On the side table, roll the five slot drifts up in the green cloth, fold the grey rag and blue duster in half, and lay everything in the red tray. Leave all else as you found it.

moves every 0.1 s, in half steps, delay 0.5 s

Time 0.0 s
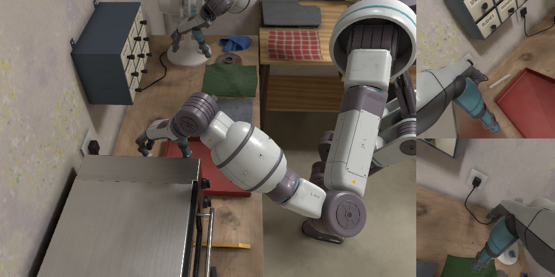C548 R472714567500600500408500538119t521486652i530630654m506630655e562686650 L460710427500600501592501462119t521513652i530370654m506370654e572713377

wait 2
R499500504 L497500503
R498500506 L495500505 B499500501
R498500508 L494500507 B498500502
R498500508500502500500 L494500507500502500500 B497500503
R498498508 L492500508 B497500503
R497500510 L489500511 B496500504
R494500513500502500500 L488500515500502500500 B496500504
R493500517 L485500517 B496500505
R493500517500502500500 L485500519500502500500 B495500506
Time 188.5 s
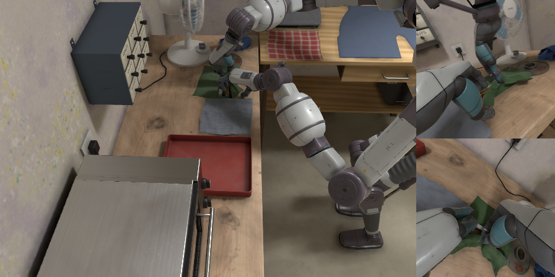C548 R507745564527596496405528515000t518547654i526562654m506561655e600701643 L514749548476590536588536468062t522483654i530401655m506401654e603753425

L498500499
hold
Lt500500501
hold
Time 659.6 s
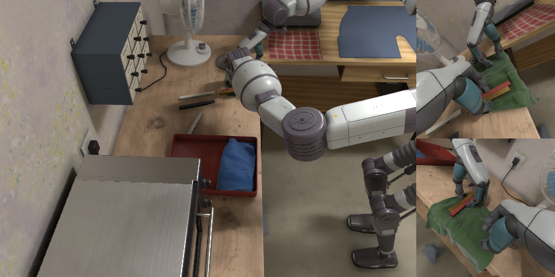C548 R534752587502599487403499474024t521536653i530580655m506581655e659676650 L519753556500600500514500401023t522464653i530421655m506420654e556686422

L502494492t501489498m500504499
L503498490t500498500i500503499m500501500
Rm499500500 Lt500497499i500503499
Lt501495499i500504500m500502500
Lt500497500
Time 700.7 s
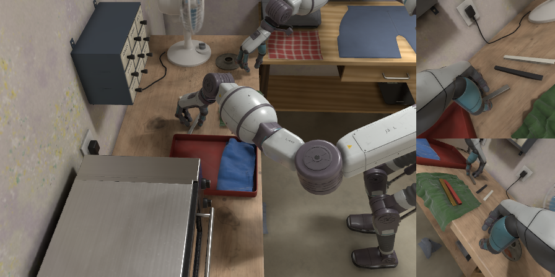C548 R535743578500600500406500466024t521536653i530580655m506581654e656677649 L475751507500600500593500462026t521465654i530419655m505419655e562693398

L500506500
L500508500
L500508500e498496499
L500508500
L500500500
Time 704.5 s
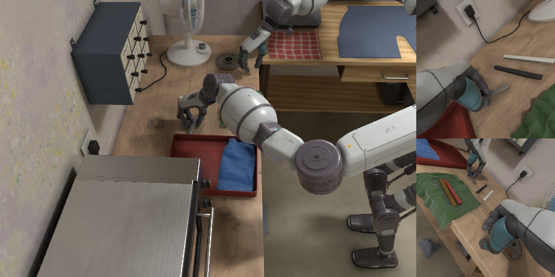C548 R535743578500600500406500466024t521536653i530580655m506581654e656677649 L475751507500600500593500462009t521456653i530427655m506427655e562692398

L554496531500490500500
L554498531498490499500
L554500531498490499500
L554502529500490500500
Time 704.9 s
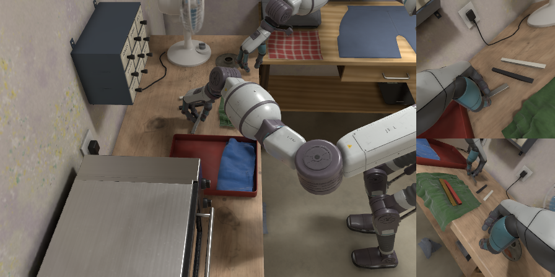C548 R535743578500600500406500466024t521536653i530580655m506581654e656677649 L482747511500600500595500467009t521456653i530427655m506427655e562692398

L554504529500490500500
L554502529498490499500e498508522
L554500531498490499500e496504524
L552502531500490500500e498508524
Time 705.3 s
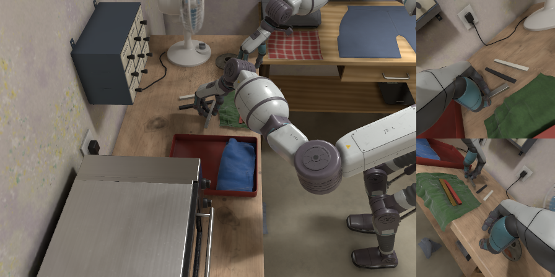C548 R535743578500600500406500466024t521536653i530580655m506581654e656677649 L493747517500600500597500475009t521456653i530427655m506427655e562695401

L547508525501492498500
L536510520498494499500
L525514513498496499500
L516514509
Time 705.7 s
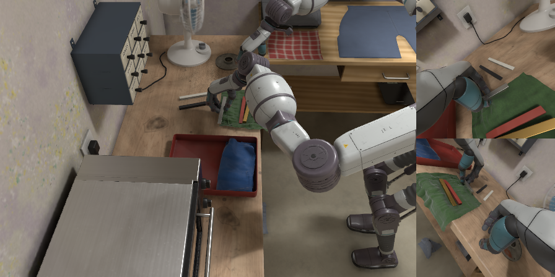C548 R535743578500600500406500466024t521536653i530580655m506581654e656677649 L505747523499600500598501482009t521456653i530427655m506427655e562698405

L507508504
hold
hold
L500500500
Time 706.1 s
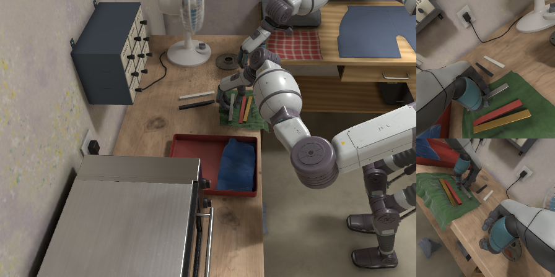C548 R535743578500600500406500466024t521536653i530580655m506581654e656677649 L513749528499600500599501487009t521456653i530427655m506427655e562701409

L500502500
L500506500500498500500
L500508500
L500506500
L500506500
L500506500
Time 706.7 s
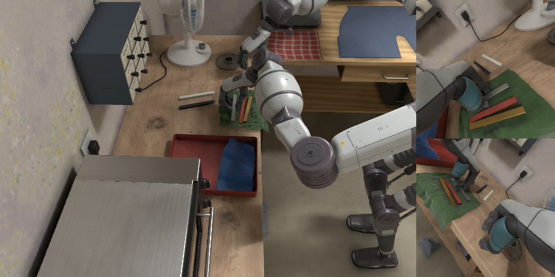C548 R535743578500600500406500466024t521536653i530580655m506581654e656677649 L514750528500600500599500487009t521456653i530427655m506427655e563701409

L500508500
L500508500
L500500500
hold
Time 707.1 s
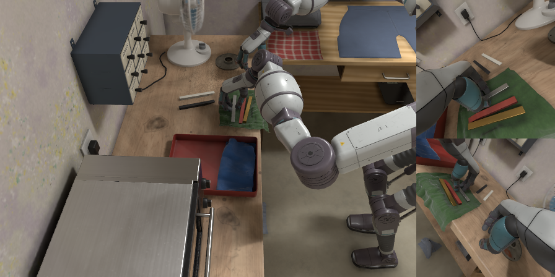C548 R535743578500600500406500466024t521536653i530580655m506581654e656677649 L514752528500600500599500488009t521456653i530427655m506427655e563702409

hold
hold
hold
hold
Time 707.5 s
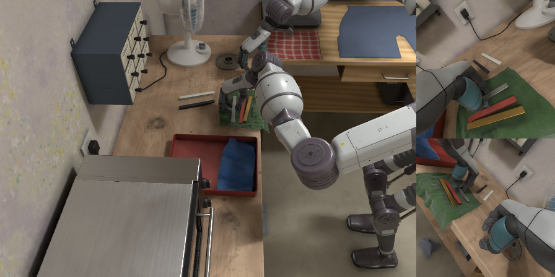C548 R535743578500600500406500466024t521536653i530580655m506581654e656677649 L514752528500600500599500488009t521456653i530428655m506427655e563703410

L500500500501500498500
L499498502500502485500t502486495i499508497m500504498
L498496501497502472500t501501498i500496499m500493499
L496494501496500468500t500517500i500486500m500482500
L496492501496500468500t500521501i500485500m500486500
L500492500497500472500t500519501i500483500m500487500
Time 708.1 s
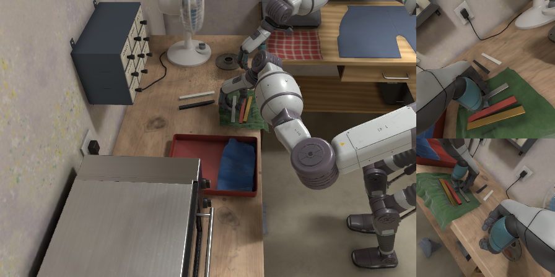C548 R535743578500600500406500466024t521536653i530580655m506581654e656677649 L514752528500600500599500488009t521456653i530428655m506427655e563703410

L506494500499500479500t500509500i500487500
L513498497i500492500e498494501
L518500496500500500500i500495500
L523502498500500506500
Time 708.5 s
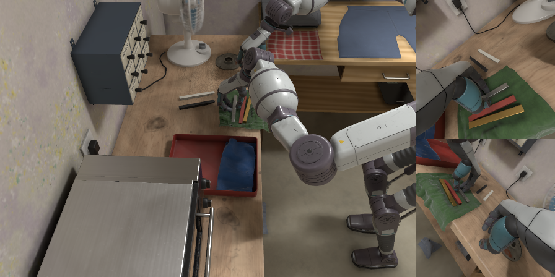C548 R535743578500600500406500466024t521536653i530580655m506581654e656677649 L514752528518598498597482488027t522464653i530419654m505415654e562701414

L527502499500500508500
L527502499500500506500i500500501
L523502498500500506500i500501501
L521500498i500502500
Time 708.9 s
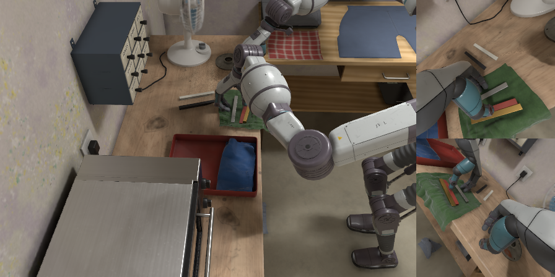C548 R535743578500600500406500466024t521536653i530580655m506581654e656677649 L516750528530595497595470488051t522477653i530405654m505407654e561700415

L521500498499500504500i500503500
L518502496500500506500i500503500
L517502498502500509500i500503500
L513504499501500513500
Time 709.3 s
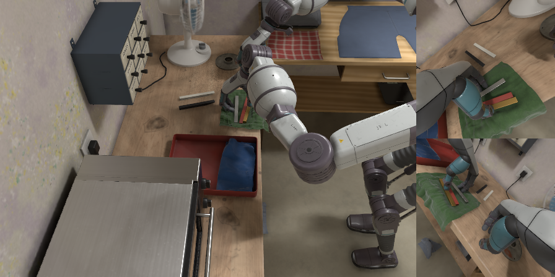C548 R535743578500600500406500466024t521536653i530580655m506581654e656677649 L522750528525597498596475488053t522478653i530403655m505407654e562702412

L511506499501500519500i500502500
L509510498501500525500e504504485
L509510498503500526500e504504485
L504506499502500517500i501501500m501501501
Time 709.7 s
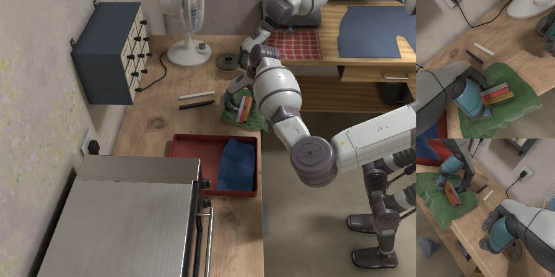C548 R535743578500600500406500466024t521536653i530580655m506581654e656677649 L525750527521598498597479487052t522478653i530405655m505407654e563703410

hold
hold
hold
Li500500499
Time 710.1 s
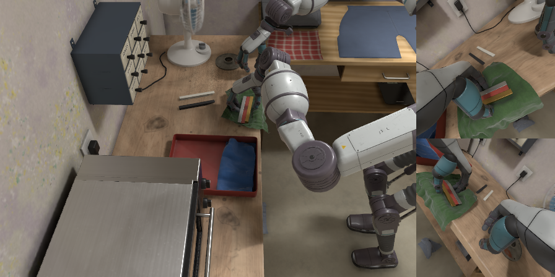C548 R535743578500600500406500466024t521536653i530580655m506581654e656677649 L527752527505600499599495487051t522478653i530407655m505406654e564704407

L500500500500502500500t500497500i499504499m499504499
L498500501500506500500t500495500i499505500m499506499
L494500500500508500500i500504500m500501499
L494500500501506498500t500496500i500503500m500499500
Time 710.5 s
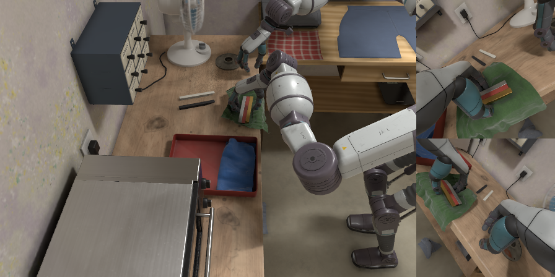C548 R535743578500600500406500466024t521536653i530580655m506581654e656677649 L527752527500600500599500487050t522478653i531408655m506407655e565704406

L494500498501504498500t500496500m500502500
Lt500490498i500505499m500505499
L496502501t501484496i500509498m500508498
L499502504500494500500t501484497i500510498m500507499
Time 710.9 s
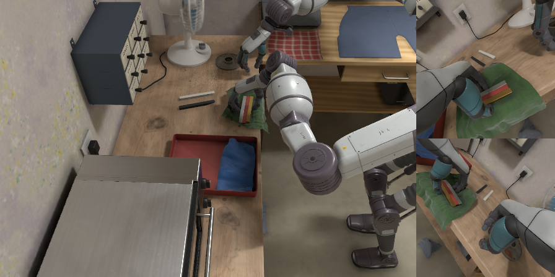C548 R535743578500600500406500466024t521536653i530580655m506581654e656677649 L526752527500600500599500485044t522475653i530411654m505411654e565704406

L503502505499488502500
L507502506499486502500
L508502508500484500500t501487497
L506502508500484500500t501490498i500507499
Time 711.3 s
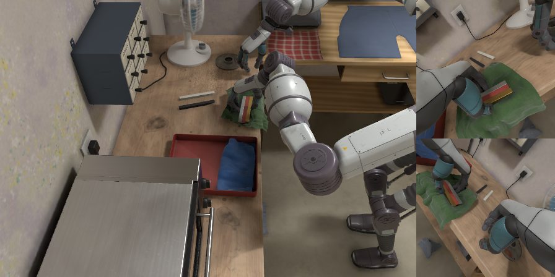C548 R535743578500600500406500466024t521536653i530580655m506581654e656677649 L525752527501600500598499482037t522470653i530413654m506412654e564703405

L505502505500488500500t501493499i500506499m500504499
L503502503500494500500t501494499i500504499
Lt501496500i500503500
Lt501497500i500502500m500503500
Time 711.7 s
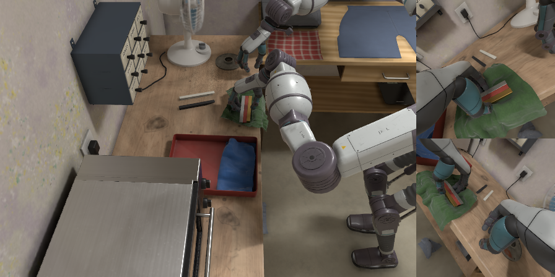C548 R535743578500600500406500466024t521536653i530580655m506581654e656677649 L526752528500600500600500492037t521470653i530414654m505413655e564705409

hold
hold
hold
L499500498498502491500t500497499i500501499m500501499
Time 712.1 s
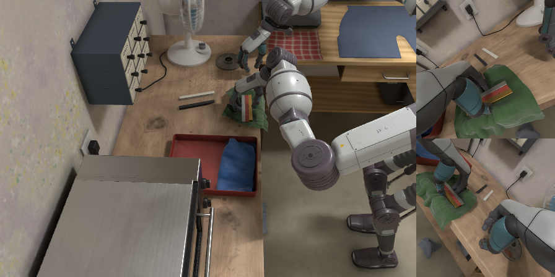C548 R535743578500600500406500466024t521536653i530580655m506581654e656677649 L527752529500600501600500497038t521471653i530414654m505413655e565706411

L498498493497504481500t500500499i500498500m500498500
L495496495499504475500t500503500i500495500m500496500
L492494498499502473500m500495499
L492492500501500475500i500496500m500497499
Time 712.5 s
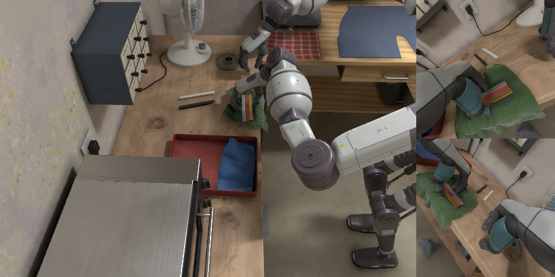C548 R535743578500600500406500466024t521536653i530580655m506581654e656677649 L527752529500600500600500497038t521472653i530414655m505414655e565706411

L492494500501500482500i500497500
L489500501501500490500
L487504501
L485504502
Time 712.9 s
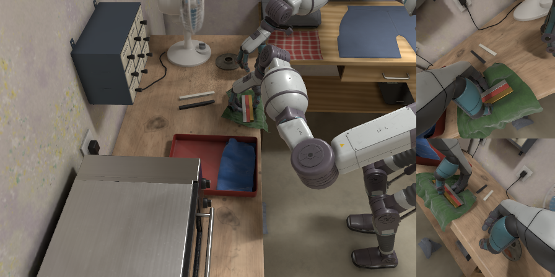C548 R535743578500600500406500466024t521536653i530580655m506581654e656677649 L527751528517599499598483495044t521474653i530411654m505410655e564705412

L479504502
L475506501i499497501
L475506501
L475506501
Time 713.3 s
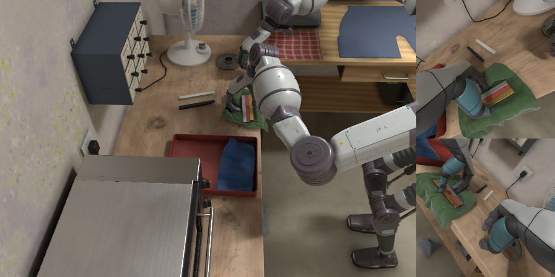C548 R535743578500600500406500466024t521536653i530580655m506581654e656677649 L525751528526597499597474495046t521475653i530409654m505409654e564705414

L477508500i500495501
L482508499i501494502
L485508500i501492502
L490508499
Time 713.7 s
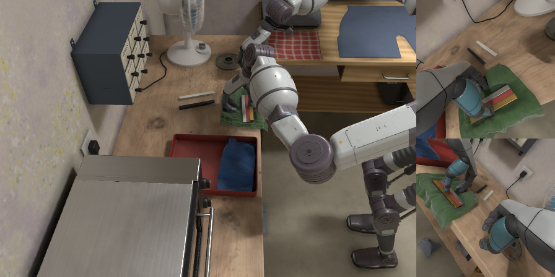C548 R535743578500600500406500466024t521536653i530580655m506581654e656677649 L521751528525597499597474495045t521475653i529411654m505409654e563704415

Li500490501
Li500489501
Li500488501
hold
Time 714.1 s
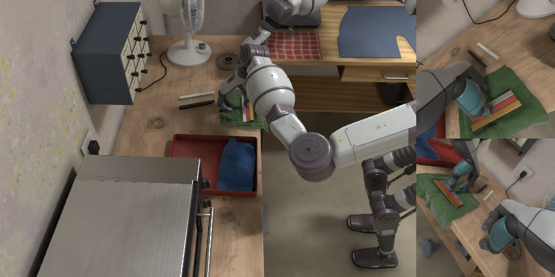C548 R535743578500600500406500466024t521536653i530580655m506581654e656677649 L517751529525597499597475495044t521475653i529413654m505409654e563704416

Li501488501
Li501488501
Li501487501
hold
L496510499
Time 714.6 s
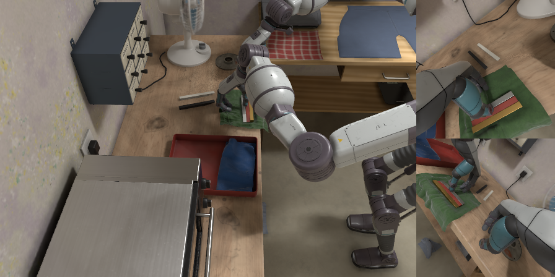C548 R535743578500600500406500466024t521536653i530580655m506581654e656677649 L517751529525597499597475495045t521475653i530412655m505409654e563704416

L492510500
L489510501
L487510501i500488501
L485510500
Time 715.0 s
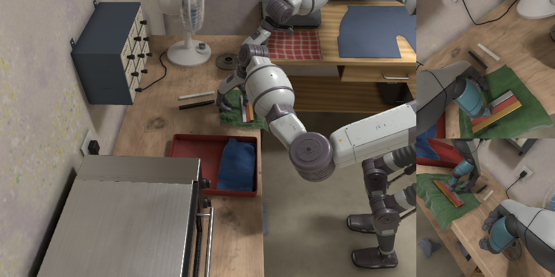C548 R535743578500600500406500466024t521536653i530580655m506581654e656677649 L517751529525597499597475495046t521475653i530410655m505409654e563704416

L484512500
L485512500i500488500
L485512500
L488512499
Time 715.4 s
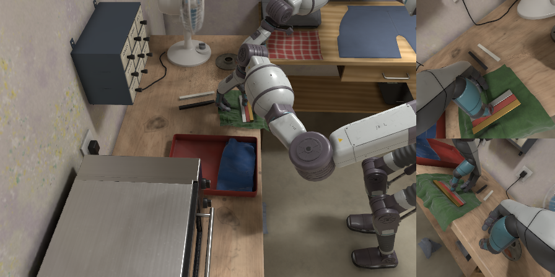C548 R535743578500600500406500466024t521536653i530580655m506581654e656677649 L515751529525597499597475495046t521475653i530409655m505409654e563703417

L490512499i500489501
L492512498
hold
Li500490502
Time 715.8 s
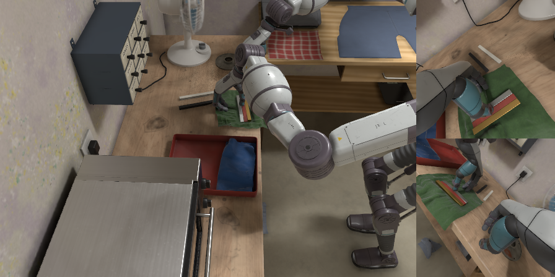C548 R536743578500600500406500466024t521536653i530580655m506581654e656677649 L513751529525597499597475495046t521475653i530408654m505409654e562703418

hold
Lt500501500i500489502m500499501
L499506498t500503500i500486501m500497501
L501498498
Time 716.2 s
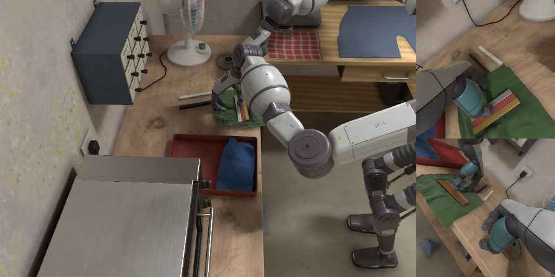C548 R535743578500600500406500466024t521536653i530580655m506581654e656677649 L511751529525597499597475495047t521475653i530408654m505409654e562703418

L509496498498496501500i501486500
L519496497498490506500i501491500
L532498498499486512500i500497500
L538502498498486516500i500506500
L537510500497488520500i500510500
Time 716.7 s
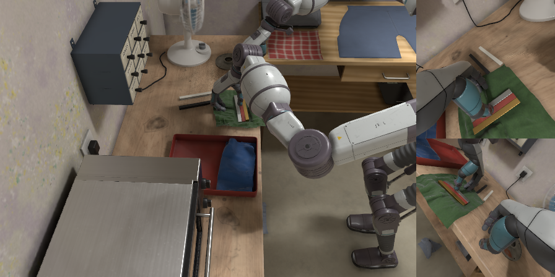C548 R535743578500600500406500466024t521536653i530580655m506581654e656677649 L511750529525597499597475495051t521477653i530405655m505407655e562703418

L529514500496490522500i500510500e505510495
L521516499497494520500e504506495
L511514499498498516500i500503499e503504497
L504512499497500510500
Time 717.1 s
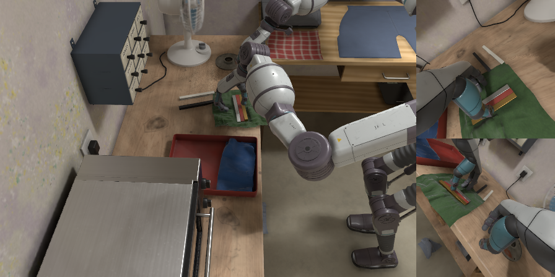C548 R535743578500600500406500466024t521536653i530580655m506581654e656677649 L517750529517599500598483503057t521478653i530396655m505406655e563705417

Li500502499
hold
L501506498501500498500i499502500
hold
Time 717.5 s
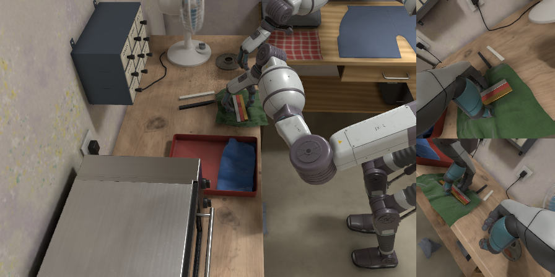C548 R535743578500600500406500466024t521536653i530580655m506581654e656677649 L520752529502600500600498509052t521478653i530405655m505406655e564706415

Lm501500500
L500506500
Lt500499500m501502500
L498502499t500495500i500504501m500505500
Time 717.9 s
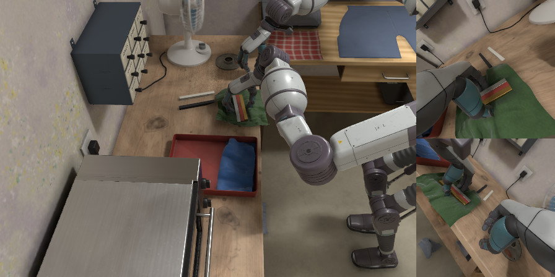C548 R535743578500600500406500466024t521536653i530580655m506581654e656677649 L521753529500600499600500509052t521478653i530406654m505406655e564707415

L498500499501498496500m500505500
L498500499t500495500i501505500m500505500
L498500499501498498500t500499499i500503499m500502499
L498500499t501493499i500507499m500504499
L498500501t501487497i500509498m500505498
Lt501484497i500510498m500506499
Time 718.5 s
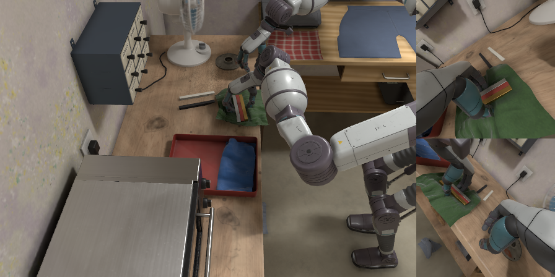C548 R535743578500600500406500466024t521536653i530580655m506581654e656677649 L521752529500600499600500509047t521475653i529407655m506409655e564707415

Li500510498
L502500499500504500500t501485497m500506499
L504500499500506500500
Lt500500501i500500501m499500500
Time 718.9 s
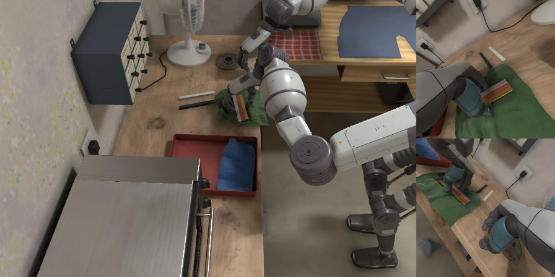C548 R535743578500600500406500466024t521536653i530580655m506581654e656677649 L520752528501600500599499510039t522472653i530413654m506412654e564707416

L500500500500502500500
hold
hold
L500500500i500501499
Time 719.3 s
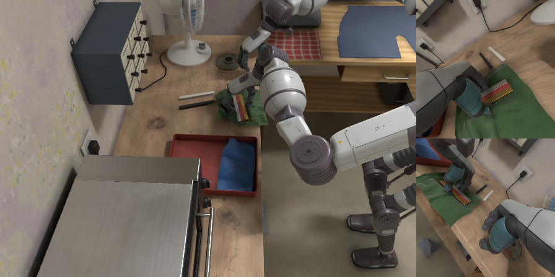C548 R535743578500600500406500466024t521536653i530580655m506581654e656677649 L520752529501600500600499508037t521470653i530414654m506413655e564707415

Lt500498499m501501499
hold
Lt500497499
Li500502499m500502500
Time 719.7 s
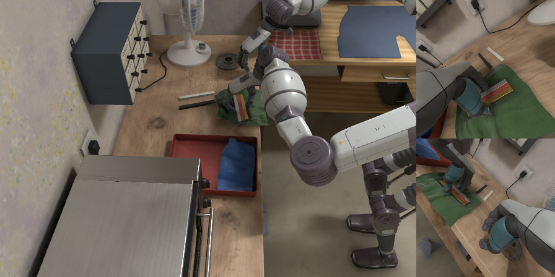C548 R535743578500600500406500466024t521536653i530580655m506581654e656677649 L520752529501600500600499507040t521472654i530412655m505412655e564707415

hold
Lt500496499i500502500m500501500
L500500500499500502500t501492499i500504500
L502500501499502502500t501487498i500508499m500503499
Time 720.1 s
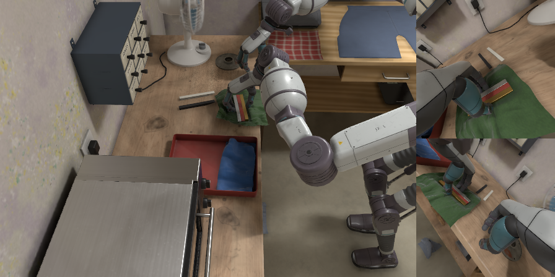C548 R535743578500600500406500466024t521536653i530580655m506581654e656677649 L520752529501600500600499507040t521472653i530412655m506413654e564707415

L504500501499506502500t501485497i500509498m500504499
L504500499502510501500t501485497i500510498m500505499
L506500500502512501500
L509500498500514500500
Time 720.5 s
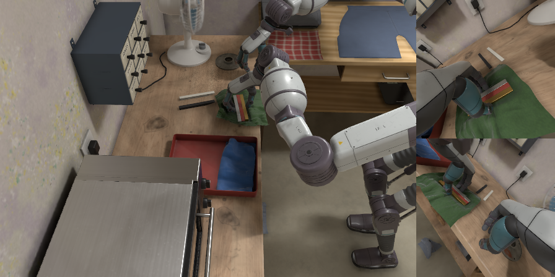C548 R535743578500600500406500466024t521536653i530580655m506581654e656677649 L520752529501600500600499507039t521472653i530413654m506413655e564707415

L509500498500514500500
L506500500500512500500m500505498
L506500500501508498500
hold
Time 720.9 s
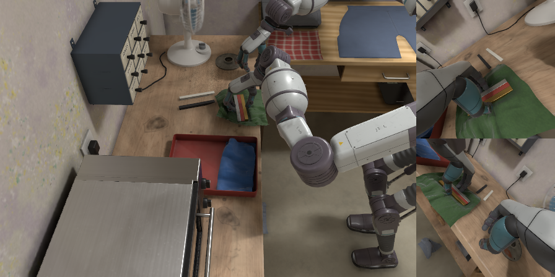C548 R535743578500600500406500466024t521536653i530580655m506581654e656677649 L521752529500600500600500502037t522470653i530413655m506413655e565707413

hold
Lm500505499
Lt501486497
Lt501491498i500507498m500503499
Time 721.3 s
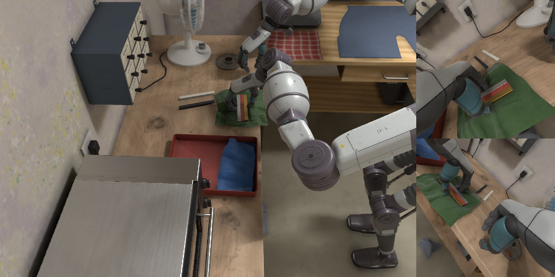C548 R535743578500600500406500466024t521536653i530580655m506581654e656677649 L523752528500600500600500493037t522470653i530413655m506413654e565706410

Lt500496499i500505499m500502499
Lt500498500m500502500
L498506499498500491500t500501500i500502500m500501500
L495502496497498481500t500506501i500498500m500498500
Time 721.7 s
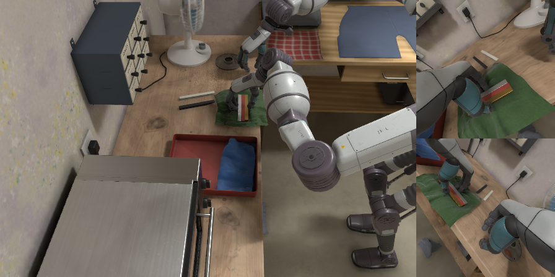C548 R535743578500600500406500466024t521536653i530580655m506581654e656677649 L523751528500600500600500492033t521468653i530414654m506414654e565706410

L492500498499498475500t500510501i500495500m500495500
L490498499498500477500t500510501i500494500
L492498500499500481500t500507501
L492498500500500485500
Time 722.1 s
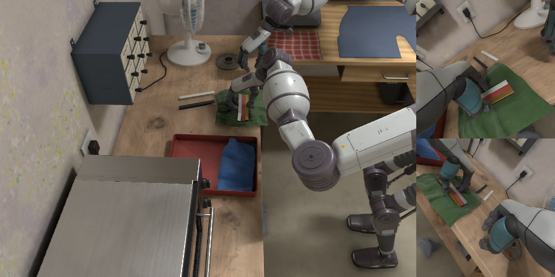C548 R535743578500600500406500466024t521536653i530580655m506581654e656677649 L523751528501600500600499492028t521463652i530416654m506415654e564706410

L491502502501500490500t500501500
L487502501
L485504502
L483506502i500499501
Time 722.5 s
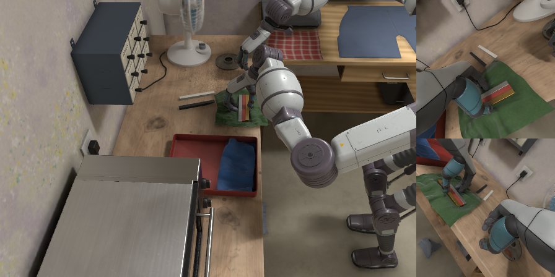C548 R535743578500600500406500466024t521536653i530580655m506581654e656677649 L522751528518598498598482493042t521473653i530411654m506410654e564705413

L483506502i499497501
L484504500
Li500494501
Li500493501
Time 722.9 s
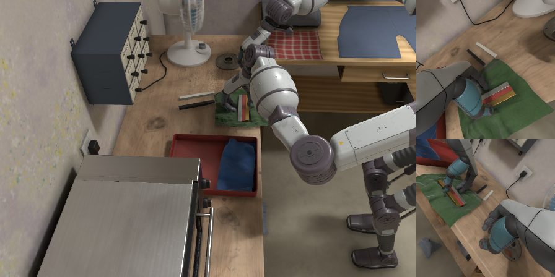C548 R535743578500600500406500466024t521536653i530580655m506581654e656677649 L520751528524597498597476493044t521475653i530411654m506410654e563705414

L498506499i500492501
hold
Li501493501
L498498499t500496500i501500501m500503500
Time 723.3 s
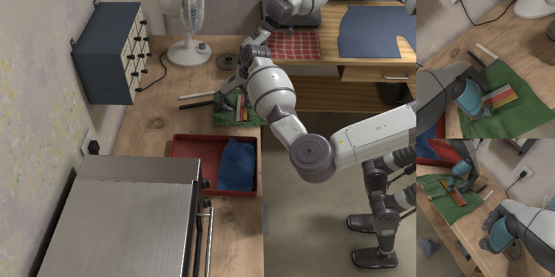C548 R535743578500600500406500466024t521536653i530580655m506581654e656677649 L517751529524597498597476493043t521475653i529414654m506410654e563704415

L498484499t500495500i501502501m500504500
L494474500500504500500i500504500m500504500
L487470503499510502500t500496500i500506500m500504500
L476478504501520504500t500496500m500504500
